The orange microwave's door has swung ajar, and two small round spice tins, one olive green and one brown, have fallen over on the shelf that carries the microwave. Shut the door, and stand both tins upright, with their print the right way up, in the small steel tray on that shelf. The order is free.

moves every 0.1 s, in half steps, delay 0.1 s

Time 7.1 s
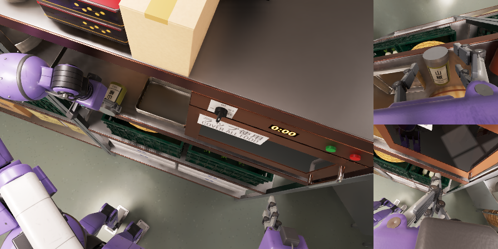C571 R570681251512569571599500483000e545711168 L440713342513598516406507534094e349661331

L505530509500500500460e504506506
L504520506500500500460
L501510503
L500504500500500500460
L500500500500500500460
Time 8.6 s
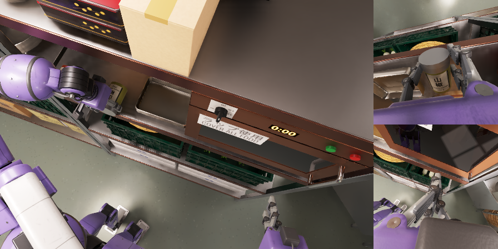C571 R570681251512569571599500483000e545711168 L442716343514598513405510530067e349662332

L517464496485480483500
L520470493484476481500
L522480494485474479500
L522484494486474477500
L523482492486474477500
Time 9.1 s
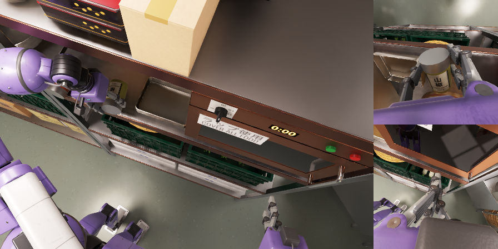C571 R570681251512569571599500483000e545711168 L447709342531595504405530505067e345663332

L523482492486474477500
L523484492487474478500
L525484493485476479500
L526482495483476478500e489498491
L532478500482476480500e493498495
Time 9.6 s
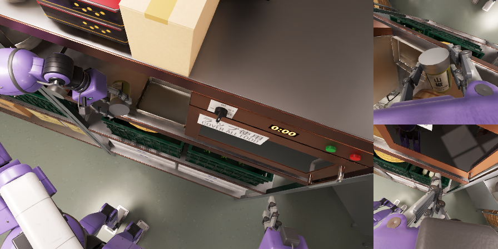C571 R570681251512569571599500483000e545711168 L454705340549587499415548477067e341665330

L539474501480478479500e504500502
L544476503480480479500
L545476505480478479500
L543476507479478478500
L543474507479480478500
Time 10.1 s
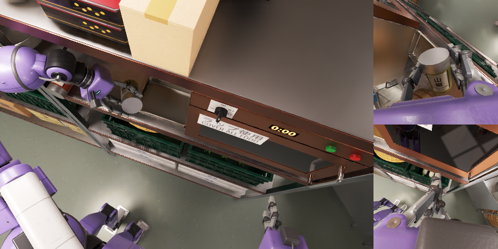C571 R570681251512569571599500483000e545711168 L466698341566575495433555450067e343665331

L543476505479480478500
L545476505479478478500
L545476505479478478500
L543474505480480479500
L543478507480480481500
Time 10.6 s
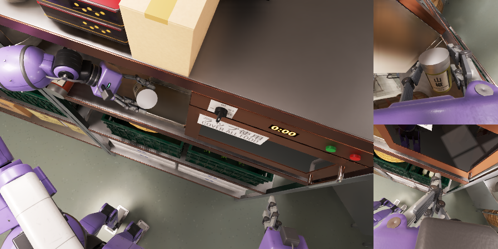C571 R570681251512569571599500483000e545711168 L479692342580559495457553427067e346665333

L542484508478480480500
L541492510476480479500e514494503
L540500512475480481500
L540504512475480481500
L540508512475482481500
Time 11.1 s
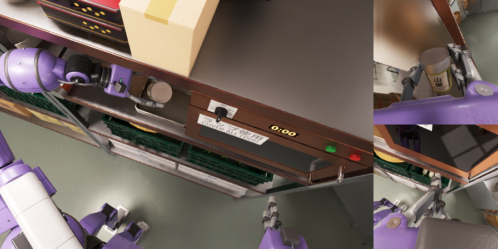C571 R570681251512569571599500483000e545711168 L491690345590543499481538410067e351664335

L540506512475482481500
L540508512474482483500
L540508512474482483500
L543508511474480483500
L541508510474480483500e570420461
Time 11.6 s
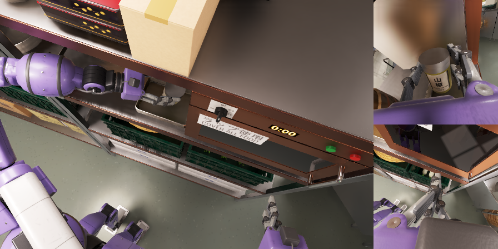C571 R569681251512570571599500483000e545711168 L503693348596528506502515401067e363654332

L534508512478480485500e564444470
L523514512483484489500e552468482
L514512508490488492500e537480489
L507504503495494496500
hold
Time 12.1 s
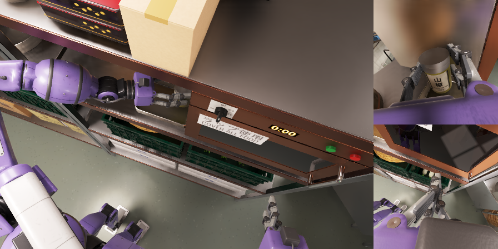C571 R570681251512569571599500483000e545711168 L509695350597520515515500401067e374646328

hold
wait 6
L500500500
hold
hold
L498506499
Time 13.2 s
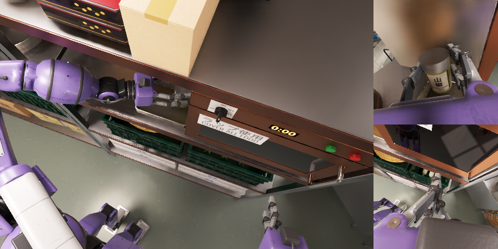C571 R570681251512569571599500483000e545711168 L509696350597520515515500401067e375646328

L498516499
L500530500e505518515
L500540500e504528523
L498538499e502528522
L498524499e502522516
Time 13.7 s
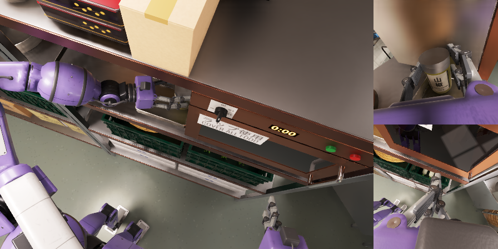C571 R570681251512569571599500483000e545711168 L509703350597520515516500401067e376650332

L499518497e499518513
L501512498e498514510
Le500510506
hold
L499508502
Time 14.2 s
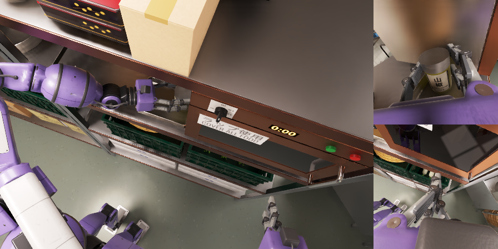C571 R569681251512569571599500483000e545711168 L509706350597519515515500401067e376653334

hold
hold
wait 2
Le497512507
Le486530518
Le479540524
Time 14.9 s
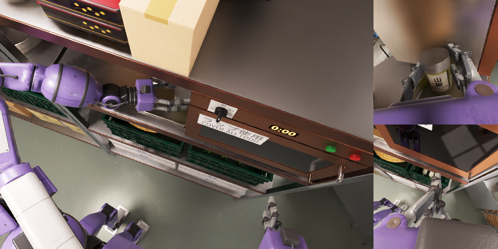C571 R570681250512569571599500483000e545711168 L509706350597519515515500401067e374656336

Le482542523
Le480542522
Le487544521
L500508500e489536517
Le489538517
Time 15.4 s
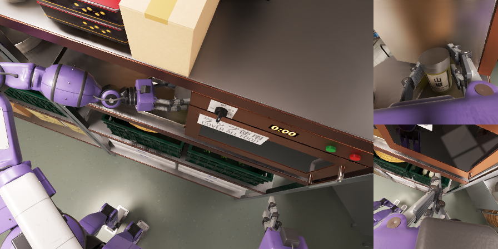C571 R570681251512570571599500483000e545711168 L509706350597519516516500401067e369667342

Le489536517
Re501500503 Le491540516
L500508500e492540514
Le493536512
Le495534511
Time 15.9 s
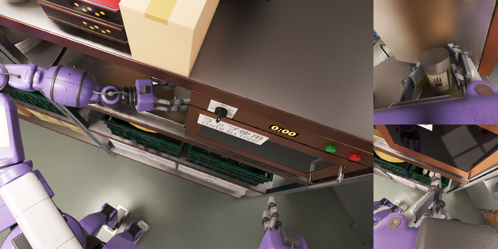C571 R569681251512569571599500483000e545711168 L509706350597519516516500401067e367677345

Le495542513
Le493542512
Le495542511
Le500546511
Le500550511
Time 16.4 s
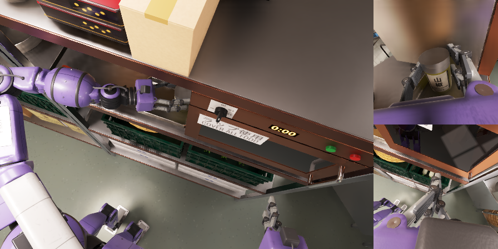C571 R569681251512569571599500483000e545711168 L509706350597519515516500401067e365689349

Le500554511
Le503556510
L503508499e507560509
Le510566508
L503508499499500502526e511564505
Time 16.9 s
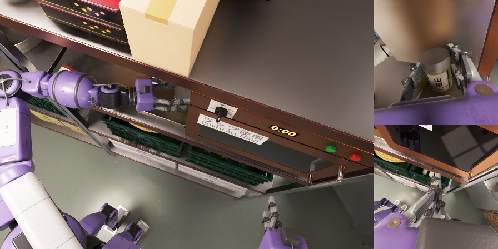C571 R569681251512569571599500483000e545711168 L509706350597519515516500401067e366704351

L501500503500500500500
hold
R500498500
L500500500
hold
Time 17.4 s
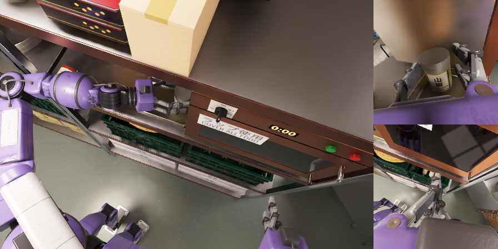C571 R570681250512569571599500483000e545711168 L509706350597519515516500401093e366704351

hold
hold
hold
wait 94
Le497474497
Le494448493
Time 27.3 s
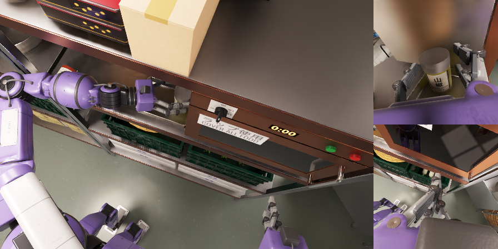C571 R570681251512569571599500483000e545711168 L509706350597519515516500401093e366701351

Le495442491
Le499446491
Le500446489
Le503448488
Le503452488
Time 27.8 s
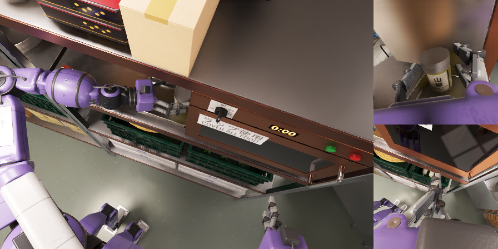C571 R570681251512569571599500483000e545711168 L509705350597519515516500401093e365687348

Le503454488
Le506464490
hold
hold
hold
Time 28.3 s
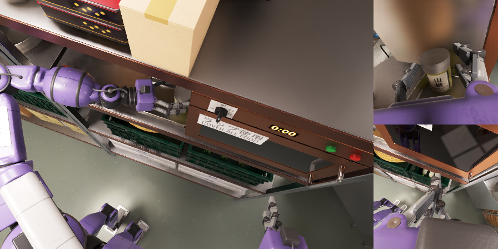C571 R570681251512569571599500483000e545711168 L509706350597519515516500401093e366680346

hold
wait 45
L498500499
L490496498499498502500
L477490497498496504500
L459482494497494507500
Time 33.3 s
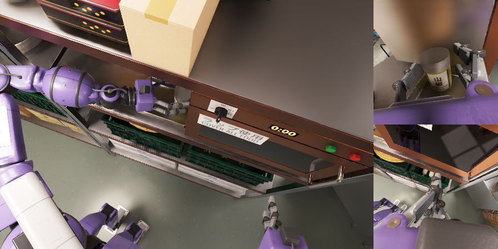C571 R570681251512569571599500483000e545711168 L507705350597520516517500401093e364678345

L443478492494490510500
L432476492492486514500
L429480495491480518500
L428484497488476523500
L427488499488474525500
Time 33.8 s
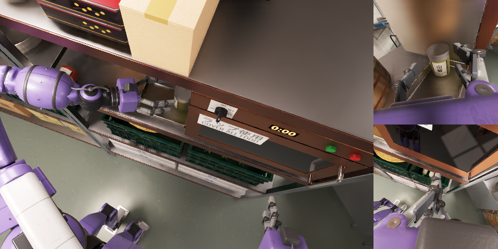C571 R570681251512569571599500483000e545711168 L490699348590533527530496405093e351660332

L427486499488474525500e461468458
L430490497488476525500e466496478
L455496499491486518500
L487500501497494507500
hold
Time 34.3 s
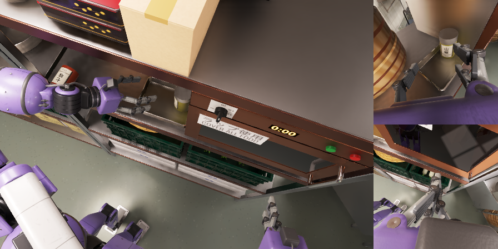C571 R569681251512569571599500483000e545711168 L474697348576552539548495412093e343657326

hold
hold
hold
hold
L466498504494490510500e486508497
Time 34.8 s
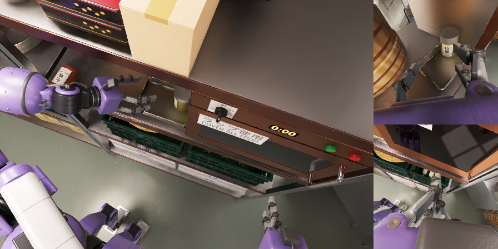C571 R569681251512569571599500483000e545711168 L474697348576552539548495413093e343657326

L431496506489478521500e474518496
L415496507488474525500e473520498
L414500510488474525500e479518498
L416500511488474525500e483516500
L415502513485474526500e489514500
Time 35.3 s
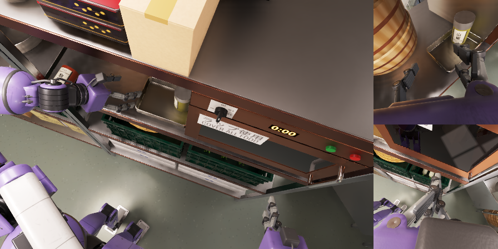C571 R569681251512569571599500483000e545711168 L455696350556569547565498424093e337662325

L415500513485472526500e490502494
L412504514487472527490e490500494
L406504518489474526500e487508495
L402508523488474525500e483512495
L396512527488472525500
